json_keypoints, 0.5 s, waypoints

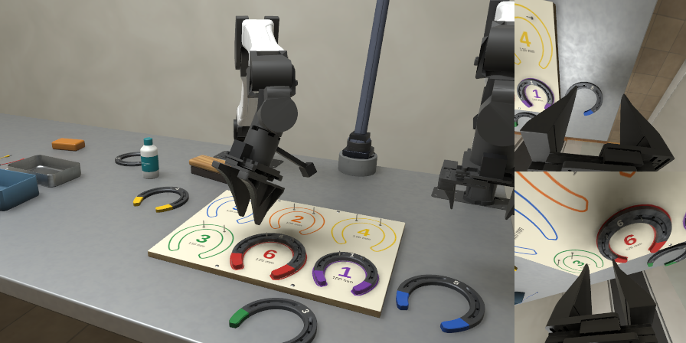R 486 -65 52, 45 -17 -88, 34 94 -1, 40. L 399 294 109, -3 -1 -100, -2 100 -1, 75. Camera 1122 270 404, -83 -42 -35, -46 89 1
{"right": {"points": [432.1, -44.1, 156.7, 475.9, -93.2, 52.0, 496.2, -36.8, 51.2]}, "left": {"points": [401.9, 295.5, 229.2, 397.6, 341.3, 108.6, 399.7, 246.4, 109.9]}}

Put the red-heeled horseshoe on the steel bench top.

{"right": {"points": [435.5, -37.1, 147.9, 481.1, -86.9, 44.3, 502.4, -30.8, 44.0]}}
